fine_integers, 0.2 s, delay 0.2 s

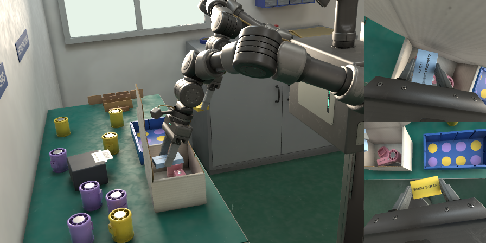R 447 -237 193, 41 9 -91, 21 -98 0, 68. L 621 20 134, 40 4 -91, 10 -99 0, 48. Base. Camera 775 1085 697, -18 -91 -39, -97 22 -7
44727,-23723,19271,-30013,-3197,-6659,6802,62145,1986,13441,-30486,-1532,-6475,4800,0,0,0

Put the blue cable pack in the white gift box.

44746,-23682,19270,-30017,-3198,-6657,6645,63102,2269,6646,-30490,-1534,-6460,4577,-5,0,4
